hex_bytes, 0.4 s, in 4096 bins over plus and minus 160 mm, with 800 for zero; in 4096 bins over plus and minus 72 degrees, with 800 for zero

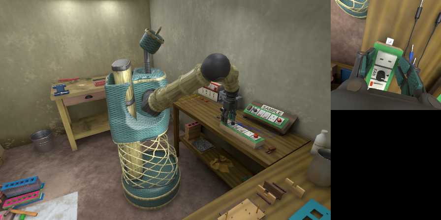R 422 629 1093, 0 100 0, 87 0 49, 63. Base. Camera 1444, -2 44 90, 100 4 0

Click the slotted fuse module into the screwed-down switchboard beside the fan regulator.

7F47FE7AE800800800712800800800
